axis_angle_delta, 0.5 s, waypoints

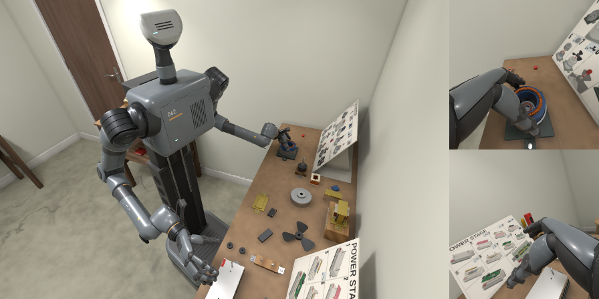R 463 -240 211, 77 50 -39, 61 -76 22, 96, tips 17 -13 122, 29 106 123, 6 107 125, -18 107 121. L 266 565 67, 44 25 -86, 52 -86 1, 96, tips 16 10 123, 29 -103 124, 6 -104 125, -13 -41 66. Base. Camera 746 -434 897, -56 55 -62, 74 67 -7

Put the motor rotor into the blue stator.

right position: 0.0 0.0 0.0; index: 0.0 0.0 0.0; ring: 0.0 0.0 0.0
left position: -3.0 -1.7 7.2; rotation: -0.08 -0.97 0.24 0.1; thumb: 0.0 0.2 -0.1; index: 0.0 -0.3 -0.1; middle: 0.0 -0.3 0.0; ring: 0.0 0.0 0.0
